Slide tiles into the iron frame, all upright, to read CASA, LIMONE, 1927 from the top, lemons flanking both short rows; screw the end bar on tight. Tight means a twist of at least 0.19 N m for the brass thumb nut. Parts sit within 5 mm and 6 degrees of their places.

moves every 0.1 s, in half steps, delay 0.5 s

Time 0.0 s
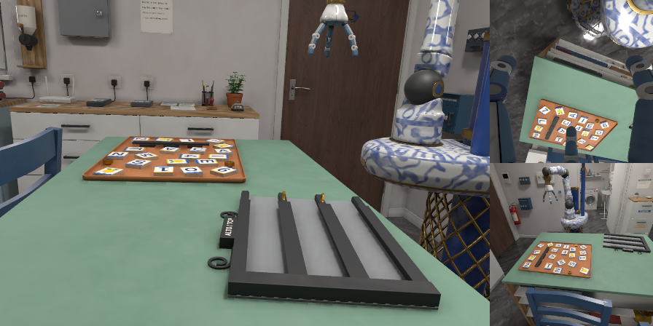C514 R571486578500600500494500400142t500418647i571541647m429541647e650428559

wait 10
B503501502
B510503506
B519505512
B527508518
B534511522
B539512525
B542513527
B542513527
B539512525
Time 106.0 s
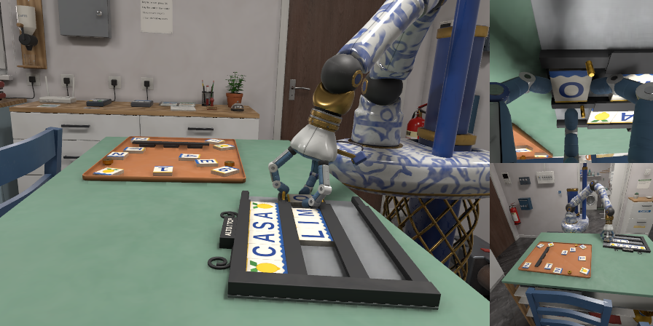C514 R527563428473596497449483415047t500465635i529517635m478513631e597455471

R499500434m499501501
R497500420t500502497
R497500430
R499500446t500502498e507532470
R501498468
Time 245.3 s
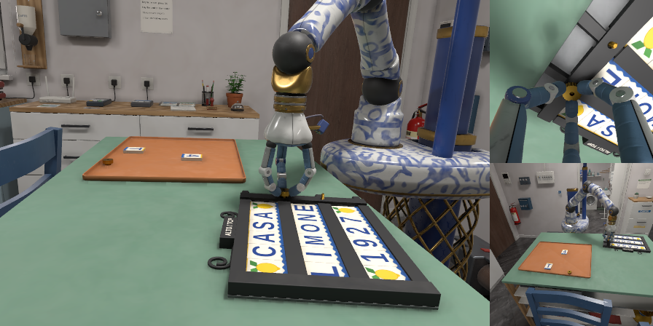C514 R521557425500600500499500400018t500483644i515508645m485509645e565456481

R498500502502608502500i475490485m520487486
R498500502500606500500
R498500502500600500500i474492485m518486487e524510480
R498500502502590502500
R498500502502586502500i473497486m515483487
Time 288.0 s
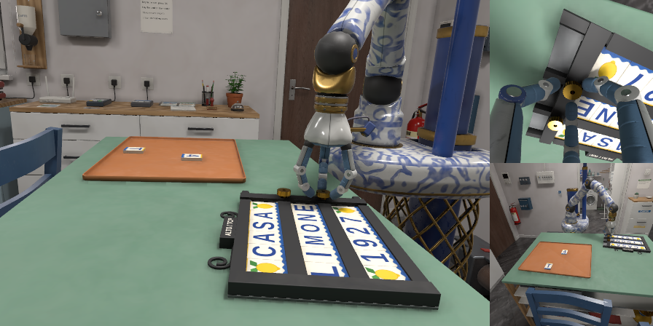C514 R539556424500600500494500400034t500475647i521513646m478513647e580450479

R500500500500386498500e478502514
R500500500498388500500
R502498500498386500500
R500498500500390500500t500502500i499499500m502499500
R500500500500410500500t500505499i494496498m506496498
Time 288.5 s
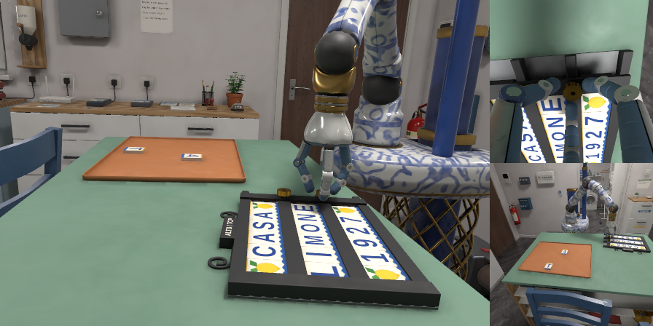C514 R539556424500600500587501450034t500475647i521513646m478513647e573449483

R500500500500436500500t500501500i499499500m502499500
R500498502500466500500
hold
R500500500
hold
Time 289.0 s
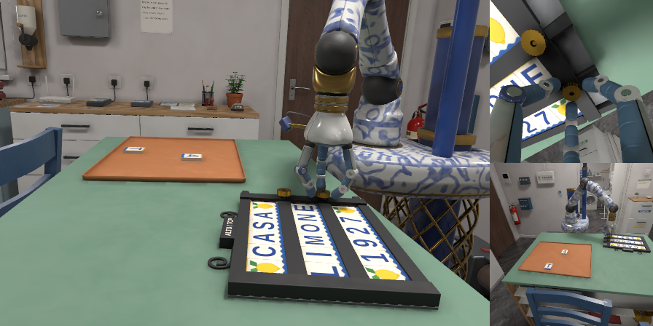C514 R539556424500600500586500551033t500476647i521512646m478513647e566450487

Rt500503500i498499500m502499500
R500502502t500505500i496498500m504497500
R500502502500502500500
R500502500500504500500t500505500i496498500m504497500
R500500500500506500500t500505498i494497497m507496497
R500500500500514500500t500512494i485491491m517490490
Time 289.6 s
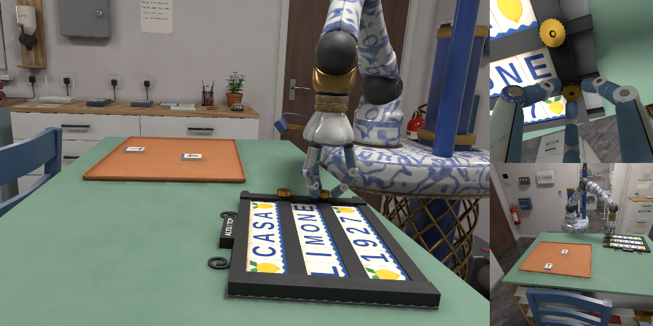C514 R539556424500600500573500568030t500477647i520511646m480512647e564451489

R500500502500528500500t500518490i478487485m524486484
R500500502500560500500
R500498502500592500500t500519489i477488485m525485483e526494484
R500498500500606500500t500522487i473486481m529483479
R500498500500608500500t500525484i469484476m532480474
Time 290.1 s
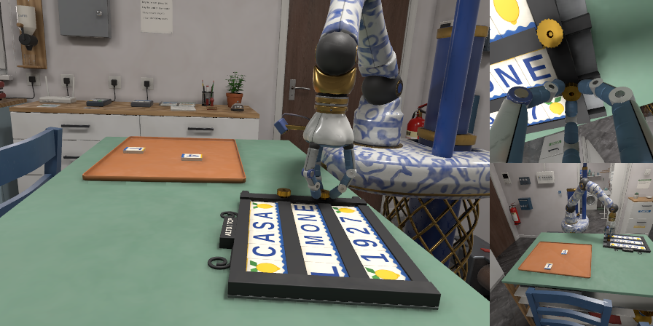C514 R540557424500600500576500565021t500482647i515509646m483510647e564451488

R500498500500608500500t500527482i466484473m533478471
R500498500500608500500t500526483m532476470
R500498500502608500500i464488473m530474471
R500498500502608500500i463489472m530472470e530502483
R500498500500608502500
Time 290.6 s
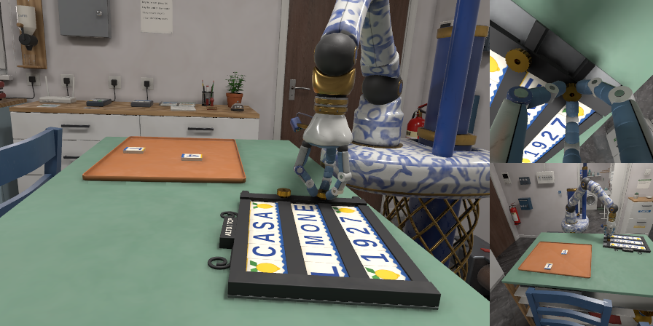C514 R540557424500600500600500497018t500484645i515506645m486511646e568450486

R498498500500610502500t500526483i462490472m529471470
R498498500500608500500
R498498500500608500500i461491472m529471470
R496498500500610500500e528506483
R496498500500608500500
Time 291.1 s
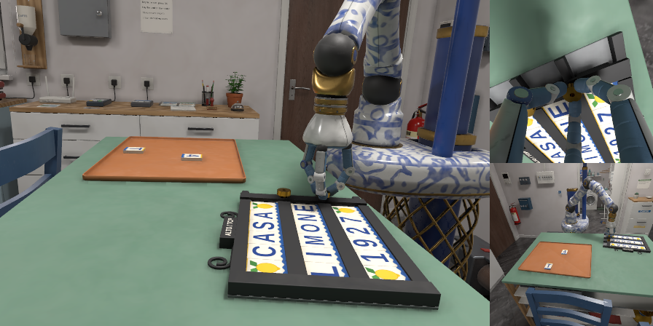C514 R540557424500600500548500412017t500485644i516503644m488513645e575450482

R496498500502608500500i461491471m530471469
R494498502502608500500
R494498504500608502500i462492472m530471469
R496498504500610502500
R496498506502608500500e530514481
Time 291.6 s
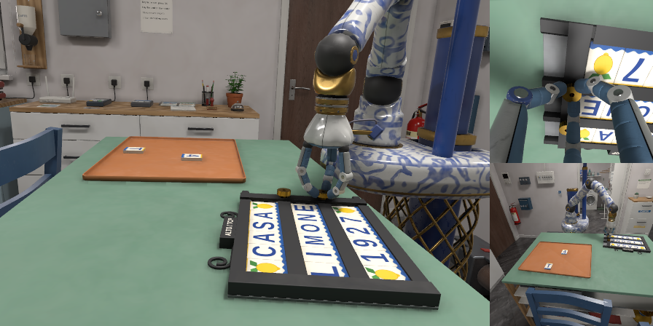C514 R540557424500600500448500414016t500485644i515504644m487511645e583451478

R496498506502610500500
R496498508502610502500i465489473m535476469
R498498510502608502500i468487474m538481469
R500498512502608500500i472484476m542488469
R500500514502608500500t500526483i482471478m528503484
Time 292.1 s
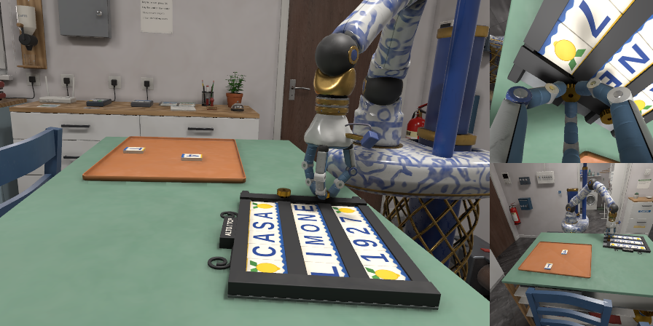C514 R540557423500600500400500501017t500484645i513507644m483508645e589453474

R504500514502608500500t500522487i488473484m525504488e530520483
R506500512502606500500t500516492i490481489m518501492e530522483
R506500510502590500500t500506498i497494497m506501498e524518486
R506502508502564500500t500500499i500501499m500500499e516514490
R508502506502532498500t500499499i501501499m499501499e510506494
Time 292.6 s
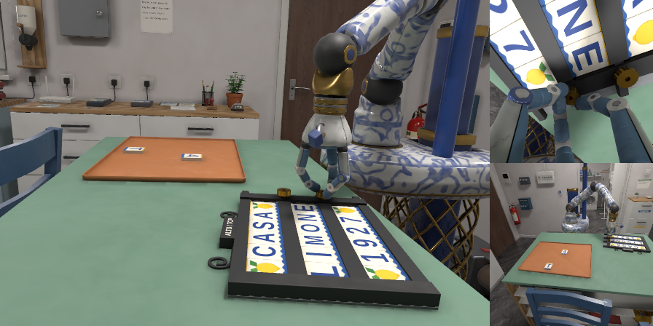C514 R539557422500600499450500587016t500487643i496518639m490487636e596457468

R506500504502500498500t500499498i501502499m499501499
R504500502502470500500t500500499i502502500m499502500
R502500502500444500500t500496499i509503502m494507502
R502500504500418498500t500492501i515499505m492513506
R502502504500394498500t500490502i517497506m490515508
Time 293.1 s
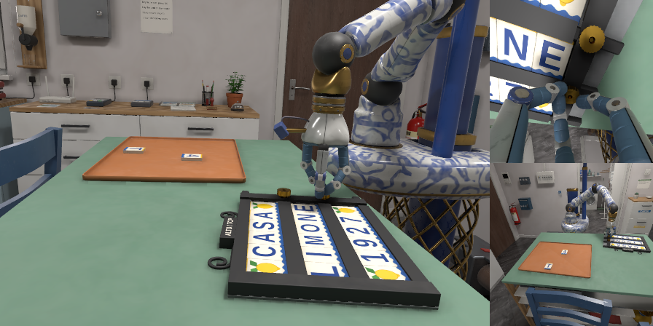C514 R539557424499600499527501596018t500484645i497518640m489487638e602462465

R502502502500386500500t500492503i515496505m489516509
R500502502500384500500t500498501i511496503m489522509e478486516
R500504502500384500500t500502500i507496501m487523509
R500506504500384500500t500503500i504497501m485524509
R498508504500384500500m483522509
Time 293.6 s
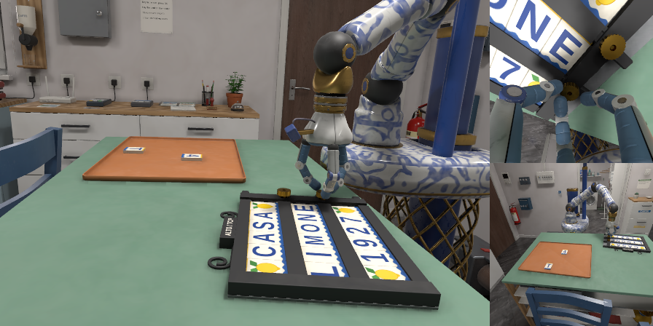C514 R540556424500600500489500599023t500479644i504520641m485492638e600459467

R496508504502382500500m482523508
R496508504502384500500i501500500m480524509
R494510504500384498500m478524508e472494511
R498502500500386498500m500497500
R502498500500386500500m509487497
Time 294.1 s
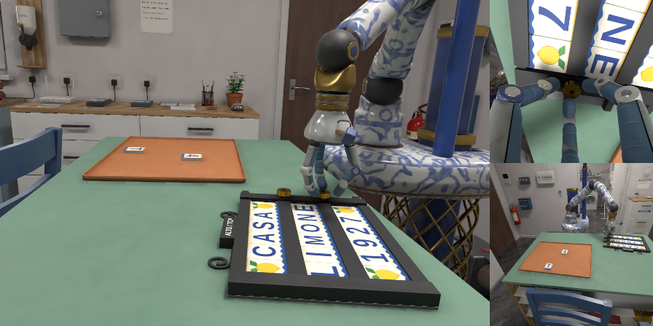C514 R540556423500600499403500525028t500474646i521513646m485505642e593454472

R500498500498384500500m511485497
R500500500500384498500
R500500500500386498500
R500498500500386500500m502498499e478496514
R500498500500384500500
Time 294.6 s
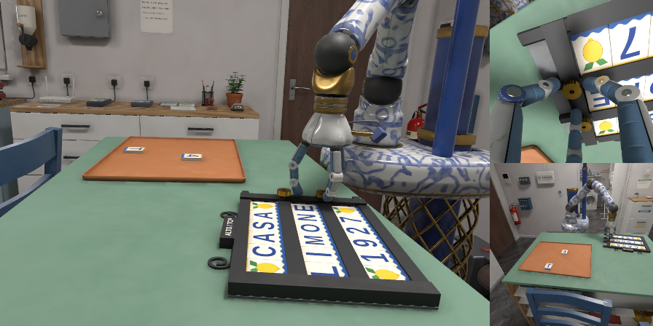C514 R540557424500600500434500425045t500475647i522513647m468525650e585451476

R502500500500386498500
R500500500500386498500
R500498500498384500500
R500500500498386500500e480500514
R500500502500384500500
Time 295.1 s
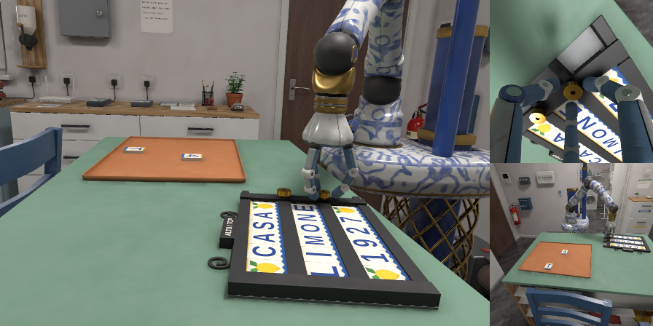C514 R540557424500600500537500407035t500475647i522513647m478513647e578450481

R502500500500384500500
R500498500500388500500t500502500i498499500m502499500
R500498500500410500500t500505499i494496498m506496498
R500500500500436500500t500501500i498499500m501499500
R500500500500468500500
